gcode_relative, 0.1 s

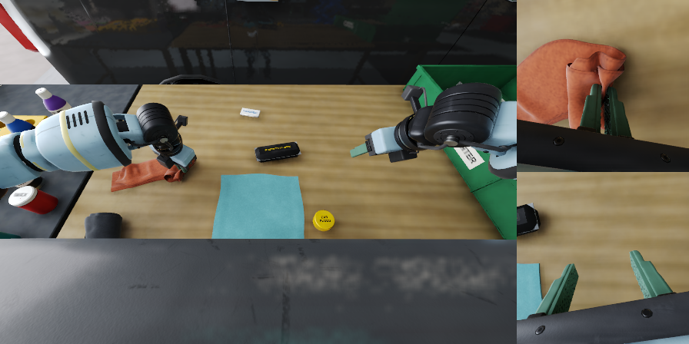R 468 -287 140, 42 7 -91, 18 -98 1, 65. L 492 244 22, 11 10 -99, -43 -89 -14, 6. Base. Head 0 58. Camera 163 0 518, 53 0 -85, 0 -100 0

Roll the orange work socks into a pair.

T2 G91 G1 X-0.9 Y-8.7 Z0.8 A-0.4 B0.4 C0.0 S5.1
